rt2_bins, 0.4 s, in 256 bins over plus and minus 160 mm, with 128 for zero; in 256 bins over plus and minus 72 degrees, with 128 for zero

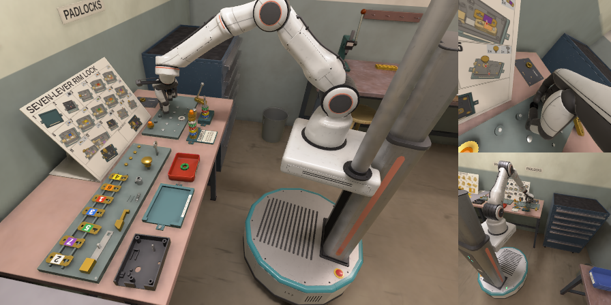R 782 18 837, 0 0 -100, 70 -71 0, 6, tips 24 45 154, 25 83 156, 9 62 95, -14 58 85, -30 58 77. Base. Camera 148 850 1443, 26 -72 -65, -93 -36 3

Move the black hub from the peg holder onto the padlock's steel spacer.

0 119 127 145 128 128 128 255 129 129 128 129 127 127 128 129 126 127 130 126 128 129 127 128 128 128
